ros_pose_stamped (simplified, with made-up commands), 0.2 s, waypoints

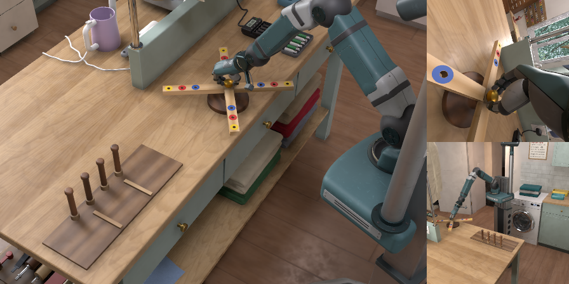R 700 3 89, 21 -37 -91, 86 50 0, 26, tips 15 25 124, 24 65 125, 7 66 125. Camera -441 1053 1358, 53 -46 -71, -65 -76 1
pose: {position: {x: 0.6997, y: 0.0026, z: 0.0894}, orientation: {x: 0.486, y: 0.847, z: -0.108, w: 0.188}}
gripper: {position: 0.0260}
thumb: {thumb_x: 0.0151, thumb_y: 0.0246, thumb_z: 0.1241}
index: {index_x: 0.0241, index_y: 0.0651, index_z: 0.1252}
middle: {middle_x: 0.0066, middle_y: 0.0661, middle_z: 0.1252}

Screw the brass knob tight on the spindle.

pose: {position: {x: 0.6993, y: 0.0024, z: 0.0880}, orientation: {x: 0.486, y: 0.847, z: -0.108, w: 0.188}}
gripper: {position: 0.0088}
thumb: {thumb_x: 0.0170, thumb_y: 0.0508, thumb_z: 0.1163}
index: {index_x: 0.0221, index_y: 0.0534, index_z: 0.1216}
middle: {middle_x: 0.0058, middle_y: 0.0522, middle_z: 0.1203}
